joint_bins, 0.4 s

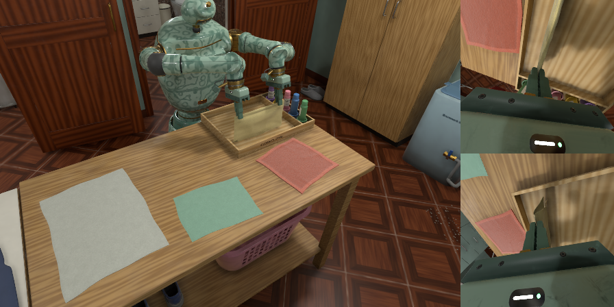R joints 126 17 -100 76 -115 100 -62, 648 -75 143, 24 0 -97, -97 1 -24, 2. L joints 108 24 -71 81 118 -125 7, 652 132 145, 26 0 -97, -97 0 -26, 2. Torso joints 167. Base. Camera 1487 -658 795, -64 41 -64, 54 84 0

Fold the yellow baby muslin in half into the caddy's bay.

125 142 128 170 114 118 163 0 119 144 125 169 115 138 146 0 128 128 128 128
